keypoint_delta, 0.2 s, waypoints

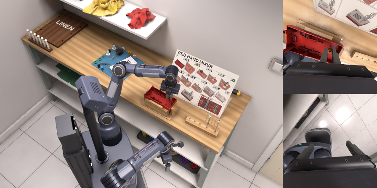R 90 1416 652, 0 100 0, 29 0 -96, 110. L 144 1369 1050, 0 100 0, 94 0 -34, 14. Base. Camera 1484, -2 79 62, 100 2 0

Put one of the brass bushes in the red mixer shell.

R500500500 L501507502497499502505499499 B500500500
